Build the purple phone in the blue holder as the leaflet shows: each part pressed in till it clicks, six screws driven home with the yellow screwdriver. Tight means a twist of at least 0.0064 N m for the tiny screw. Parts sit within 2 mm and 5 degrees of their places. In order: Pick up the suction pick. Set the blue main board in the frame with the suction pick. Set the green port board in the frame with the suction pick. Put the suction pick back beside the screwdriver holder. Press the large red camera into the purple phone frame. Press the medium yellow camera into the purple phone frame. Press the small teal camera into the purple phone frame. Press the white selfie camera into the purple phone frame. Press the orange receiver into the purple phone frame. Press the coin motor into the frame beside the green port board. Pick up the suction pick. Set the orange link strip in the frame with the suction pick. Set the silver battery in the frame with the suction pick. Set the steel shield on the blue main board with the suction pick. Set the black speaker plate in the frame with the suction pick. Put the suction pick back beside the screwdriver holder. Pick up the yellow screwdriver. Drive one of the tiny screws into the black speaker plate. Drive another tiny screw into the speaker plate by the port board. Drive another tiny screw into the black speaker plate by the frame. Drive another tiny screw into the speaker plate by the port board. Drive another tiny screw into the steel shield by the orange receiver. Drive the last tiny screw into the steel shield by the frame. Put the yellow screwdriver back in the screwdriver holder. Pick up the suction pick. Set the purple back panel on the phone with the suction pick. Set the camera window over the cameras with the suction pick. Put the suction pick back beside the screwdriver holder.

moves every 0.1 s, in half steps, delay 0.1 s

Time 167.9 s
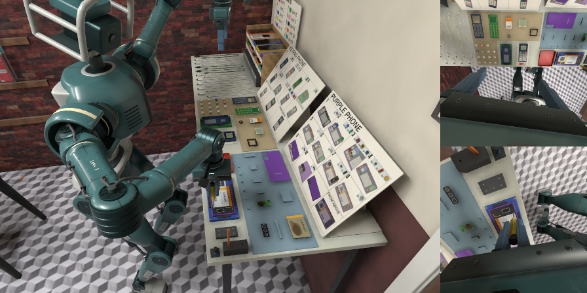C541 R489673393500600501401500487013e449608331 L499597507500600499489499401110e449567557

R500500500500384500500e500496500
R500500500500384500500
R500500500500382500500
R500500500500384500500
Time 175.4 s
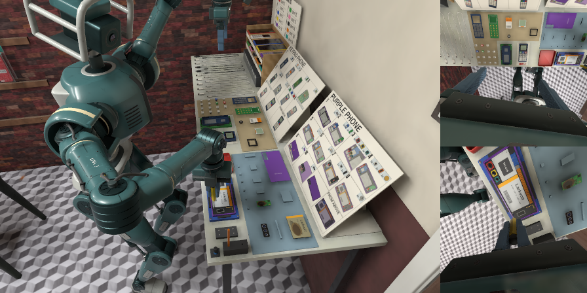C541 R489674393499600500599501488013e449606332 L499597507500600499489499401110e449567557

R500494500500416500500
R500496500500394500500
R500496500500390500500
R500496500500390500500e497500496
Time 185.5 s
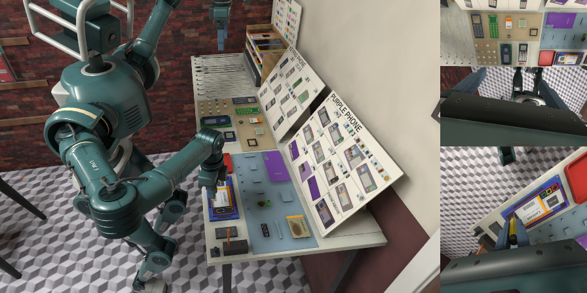C541 R489673393500600500515500599013e449608331 L499597506500600499489499401110e449567557

R500502500500378500500e500502500
R500500500500378498500
R500500500500380500500
R500500500500378500500e500500500
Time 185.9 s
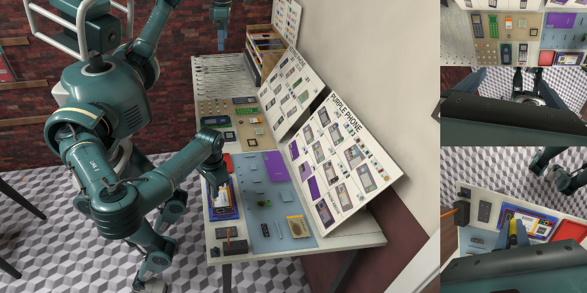C541 R489673393500600500425500566013e449609331 L499597507500600499489499401110e449567557

R500500500500378500500
R500500500500378500500
R500500498500378500500
R502500498500380500500e498498498
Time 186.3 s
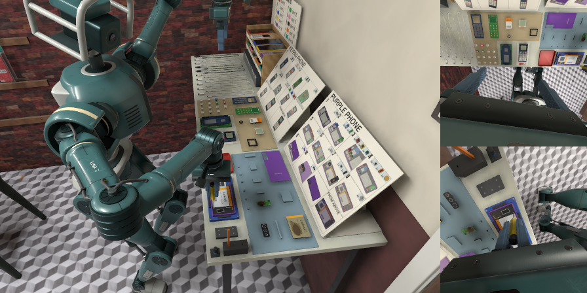C541 R489673393500600500400500494013e449609331 L499597507500600499489499401110e449567557

R500500500500380500500
R500500502500378500500
R500500502500376500500
R502500500500380500500e502500502
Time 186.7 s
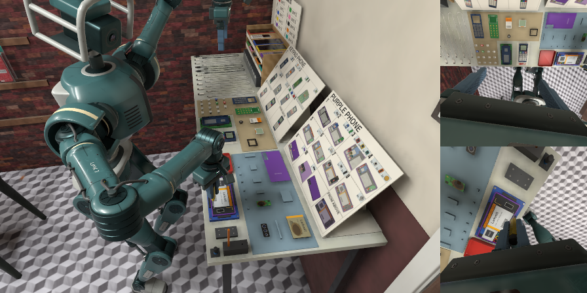C541 R489673393500600501452500412013e449610331 L499597507500600499489499401110e449567557

R500502500500380500500
R500504502500380500500
R500504500500386500500e500500500
R500502500500428498500
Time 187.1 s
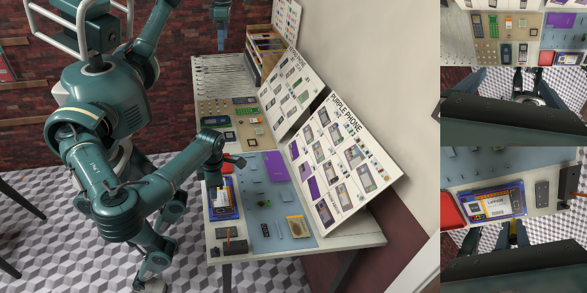C541 R489674393499600501535501406013e449610331 L499597507500600499489499401110e449567557

R500504500500474498500
R500508500
R500510500
hold
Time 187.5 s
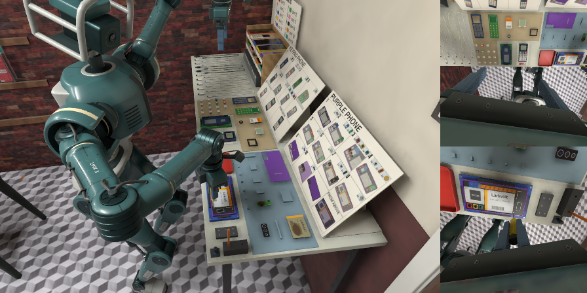C541 R489674393500600500546500411013e449610331 L499597507500600499489499401110e449567557

hold
hold
hold
hold
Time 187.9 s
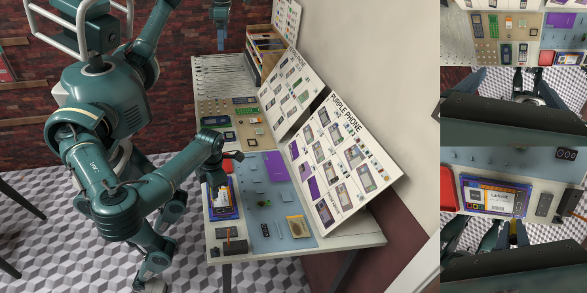C541 R489674393500600500546500411013e449610331 L499597507500600499489499401110e449567557

R500510500500500502500
hold
hold
hold
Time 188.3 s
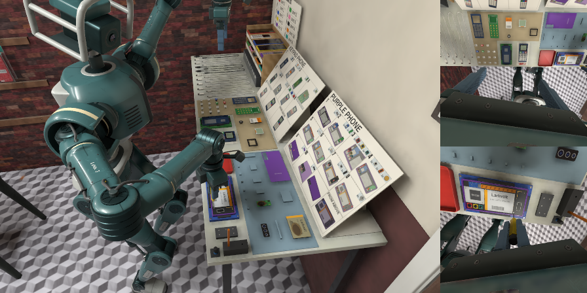C541 R489674393500600500546500411013e449610331 L499597507500600499489499401110e449567557

hold
R500510500500550500500
R500510500500598500500
R500510500500620500500
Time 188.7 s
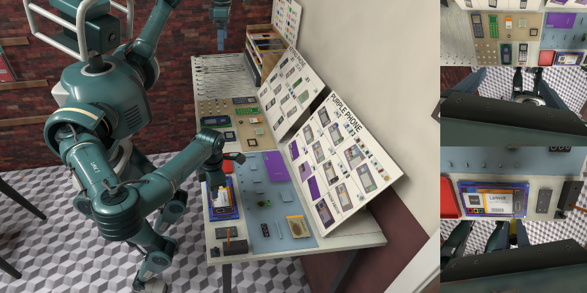C541 R489674393500600500524500403013e449610331 L499597507500600499489499401110e449567557

R500510498502618500500e498502498
R500510498502620500500e498500498
R500510498500622500500e500500500
R500510500500624500500
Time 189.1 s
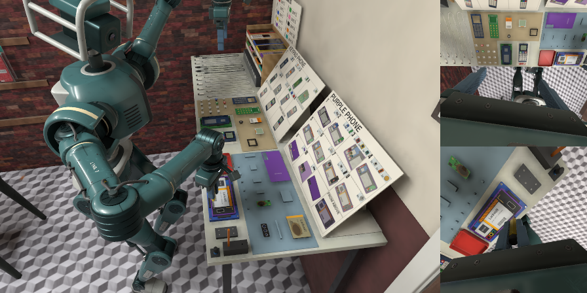C541 R489674393500600500434500425013e449610331 L499597507500600499489499401110e449566557

R500510500500622500500
R498510498502620500500e495498497
R498510498502620500500e495496497
R498510500500620502500
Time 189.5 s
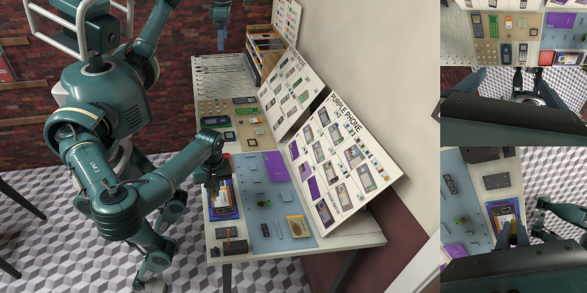C541 R489674393501600501400501503013e448610331 L499597507500600499489499401110e449567557

R500510500500620502500
R500510500500620502500e500502498
R498510500500622500500e500496500
R498510500500622500500e500498500
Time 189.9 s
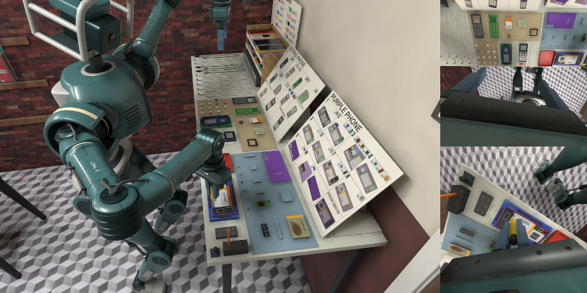C541 R489674393500600500429500571013e449610331 L499597507500600499489499401110e449567557

R498510500500622500500e502502502
R500510498502620502500e500504500
R500510500502622502500e500502500
R500510500500622502500e500502498
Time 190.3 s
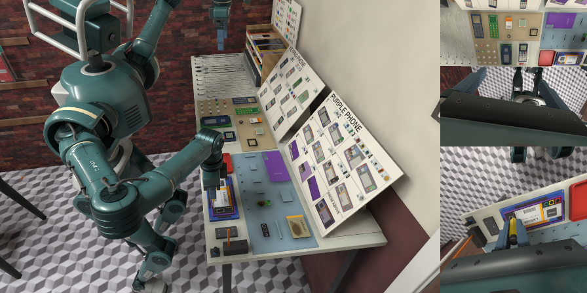C541 R489674393500600501509499600013e449609331 L499597507500600499489499401110e449566557

R498510500500620500500e503498504
R498510500500622500500
R500510500500624502500
R500510498502622502500
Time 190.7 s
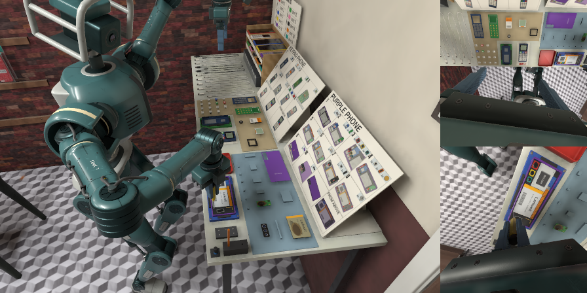C541 R489674394501600500582499557013e449608331 L499597507500600499489499401110e449567557

R500510498502612502500
R500504498500574500500
R498498500498522502500
R498496500498462502500e502494502
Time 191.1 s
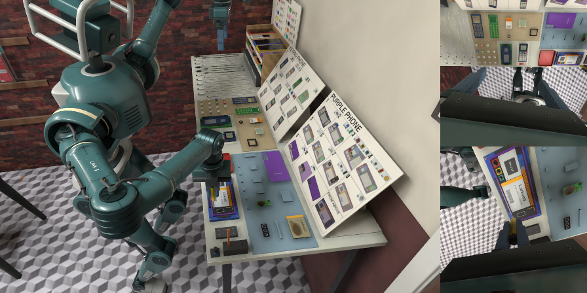C541 R489674393500600500600500498013e449609331 L499597507500600499489499401110e449567557

R500496500500416500500
R500496500502394500500
R500496500500390500500e498496498
R500496500500390500500
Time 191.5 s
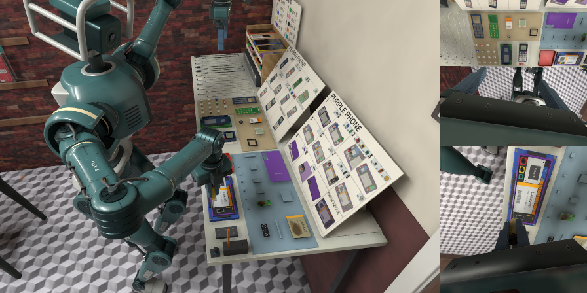C541 R489673394499600501584500554013e449609331 L499597507500600499489499401110e449567557

R500496500500396500500
R500498498500434500500
R500500498500474498500
hold
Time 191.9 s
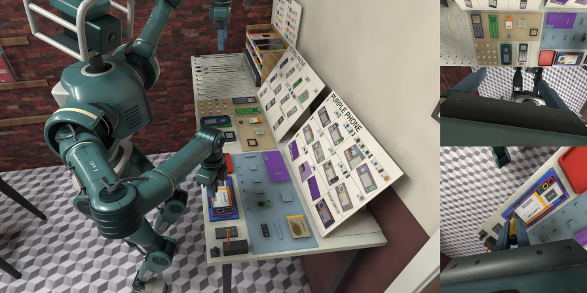C541 R489672393500600500538500592013e449609331 L499597506500600499489499401110e449567557

R500500500500500500500
hold
hold
R500506500
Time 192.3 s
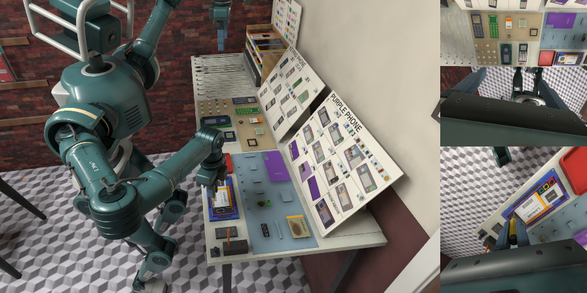C541 R489672393500600500538500592013e449609331 L499597507500600499489499401110e449567557

R500510500
R498510500
R500508500
R500508500
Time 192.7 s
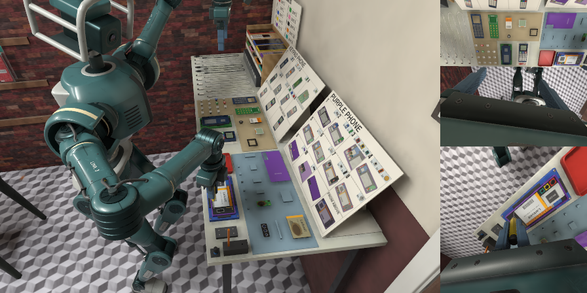C541 R489674393500600500538500592013e449609331 L499597507500600499489499401110e449567557

R500510500
hold
hold
hold
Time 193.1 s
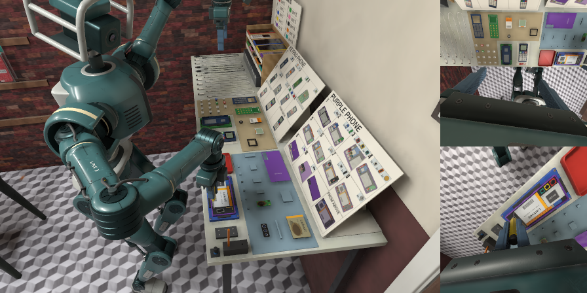C541 R489674393500600500538500592013e449609331 L499597507500600499489499401110e449567557

hold
hold
R500504500
R502498500
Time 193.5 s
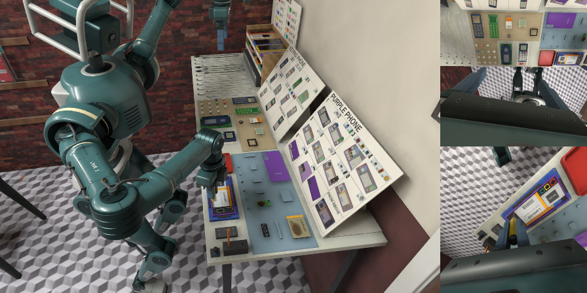C541 R489674393500600500538500592013e449609331 L499597507500600499489499401110e449567557

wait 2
R500502500
R500504500
R500506500
R500508500
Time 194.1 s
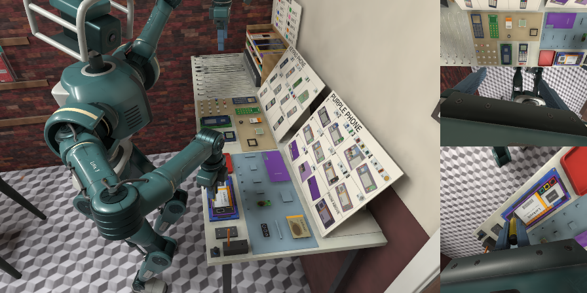C541 R489674393500600500538500592013e449609331 L499597507500600499489499401110e449567557

R500510500
hold
hold
R500510500500544500500
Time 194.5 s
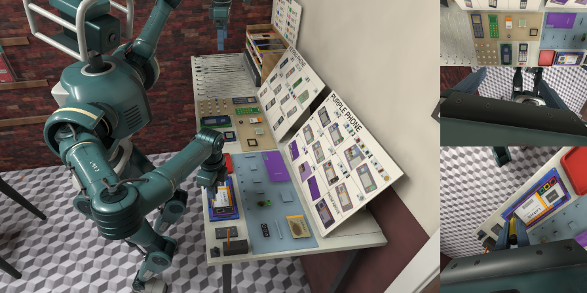C541 R489674393500600500538500592013e449609331 L499597507500600499489499401110e449567557

R500510500500590500500e500494500
R500510500502610500500
R500510500502612500500
R500510500500612502500
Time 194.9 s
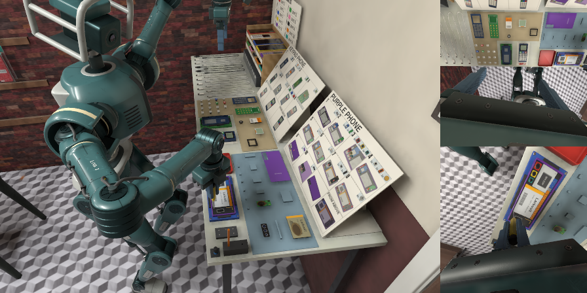C541 R489674393500600500585500553013e449609331 L499597507500600499489499401110e449567557

R500510500500604502500
R500510500500568500500
R500508500
R500502500
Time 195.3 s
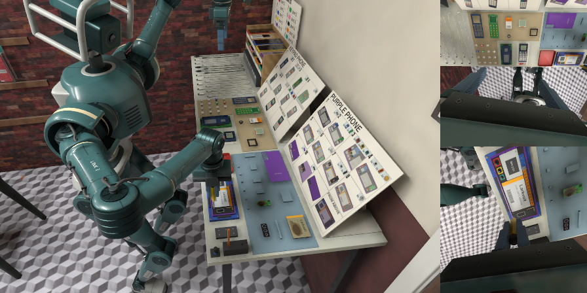C541 R489674394500600500600500497013e449609331 L499597507500600499489499401110e449567557

R500496500e498492498
R500492500e498492498
R500490500e500492502
R500494500
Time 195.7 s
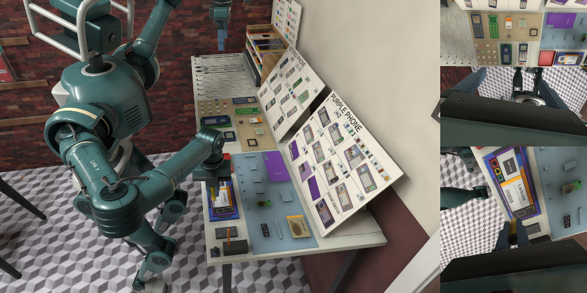C541 R489673394500600500600500496013e449608331 L499597506500600499489499401110e449567557

R500496500
hold
hold
hold
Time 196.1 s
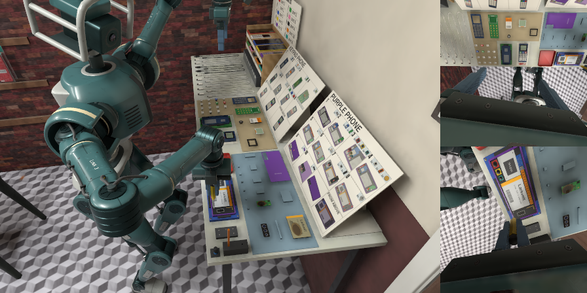C541 R489672394500600500600500496013e449607331 L499597507500600499489499401110e449567557

R500498498500482500500
R501496494500458500500
R502496488500426502500
R505496479500400502500
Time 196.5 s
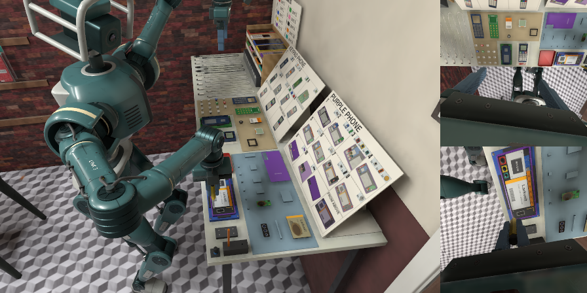C541 R489671392500600500596500526013e448608331 L499597507500600499489499401110e449567557

R505496471500388500500
R506496463500386498500e475502484
R509498454500384500500e471500480
R510500450500384500500e471504482
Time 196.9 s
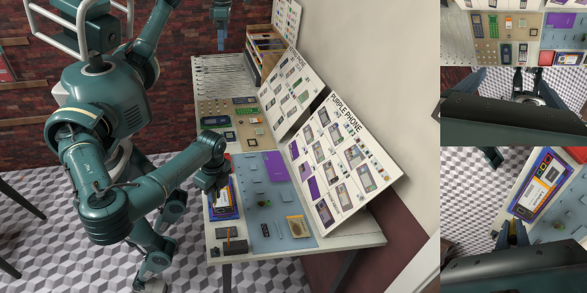C541 R491671384500600500545500589013e443609327 L499597507500600499489499401110e449567557

R509504452500386500500e473508484
R508506458500384500500e480508489
R505510469500384500500e484510490
R504514477500386500500e491506495
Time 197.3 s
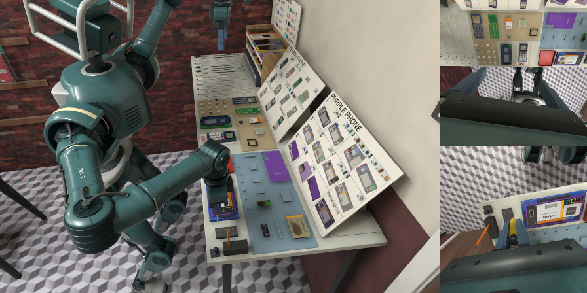C541 R492672376499600501474499597013e439610325 L499597506500600499489499401110e449567557

R504512487500396500500
R501508496500410498500
R500504500500446500500
R500500500500480500500
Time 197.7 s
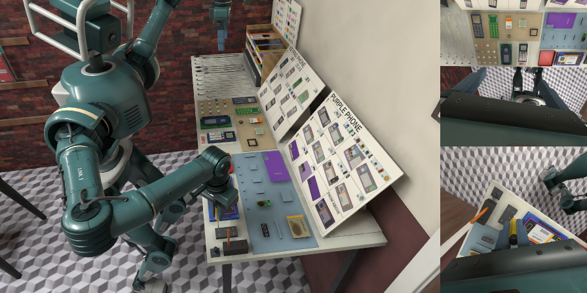C541 R493674374500600500416499555013e438612324 L499597507500600499489499401110e449567557

R500500500
hold
hold
R502508500
R504514501
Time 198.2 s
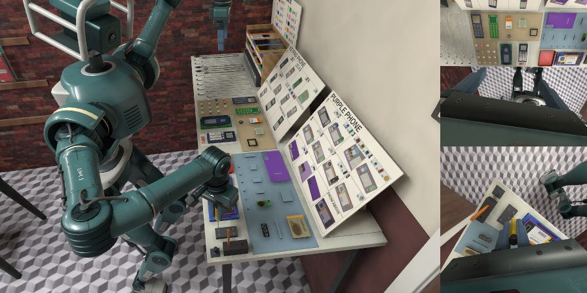C541 R493674374500600500416500554013e438612324 L499597507500600499489499401110e449567557

R504514501
R502510502
R500506500
hold
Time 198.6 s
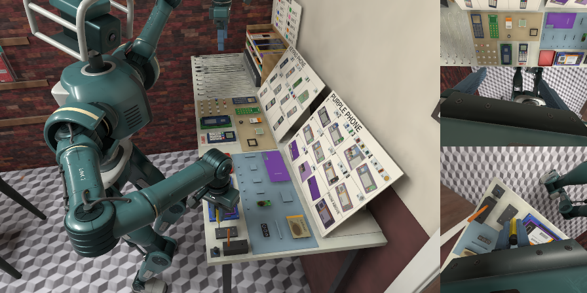C541 R494676374500600500416500554013e439612324 L499597507500600499489499401110e449567557

hold
R500502500
R500498500
R500492500
R500486500
R500486500500498500500
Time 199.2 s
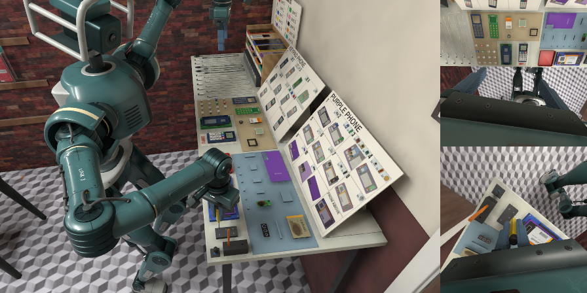C541 R494675374500600500416499554013e438612324 L499597507500600499489499401110e449567557

R500490502500488500500
R503488506500454500500
R506486511500416500500
R507486519500396500500e516488510
